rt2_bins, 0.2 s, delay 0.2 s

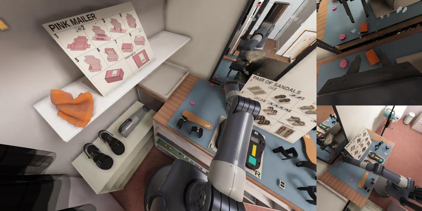R 885 96 62, 75 -2 -66, -4 -100 -2, 53. Base. Camera 3 196 707, 48 34 -81, 58 -82 0

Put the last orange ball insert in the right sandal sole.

0 129 128 127 127 127 129 131 128 128 128
